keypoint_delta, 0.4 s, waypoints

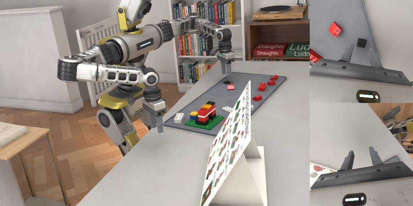R -73 635 1281, 0 100 0, -46 0 89, 46. L 304 654 1874, 0 100 0, -32 0 95, 46. Base. Camera 717, -5 38 92, 99 13 0

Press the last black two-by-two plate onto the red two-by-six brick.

R500500500 L501511501501499502501500502 B500500500
